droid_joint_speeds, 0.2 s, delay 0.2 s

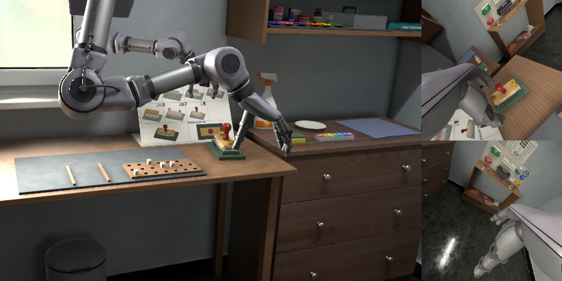R joints -19 28 129 16 -71 18, 384 -347 1072, 0 0 -100, 100 0 0, 96, tips 15 -12 123, 26 105 124, 5 106 125, -16 106 122, -40 102 103. L joints -33 40 127 13 -55 32, 342 386 1041, 0 2 -100, -100 -5 -1, 70, tips 15 -4 124, 24 -89 126, 5 -89 126, -11 -40 66, -27 -38 59. Torso joints 668. Base. Camera 81 -1423 1413, 16 94 -29, 99 -15 6

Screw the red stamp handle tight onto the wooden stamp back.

[0.00, -0.03, 0.00, -0.01, -0.01, -0.02, 0.00, 0.000, 0.000, 0.000, 0.000, 0.000, 0.000, 0.000, 0.000, 0.000, 0.000, 0.000, 0.000, 0.000, 0.000, 0.000, -0.01, 0.02, 0.00, -0.01, 0.01, 0.02, 0.27, 0.000, 0.000, 0.000, 0.000, 0.000, 0.000, 0.000, 0.000, 0.000, 0.000, 0.000, 0.000, 0.000, 0.000, 0.000, 0.001, 0.000, 0.000, 0.00]
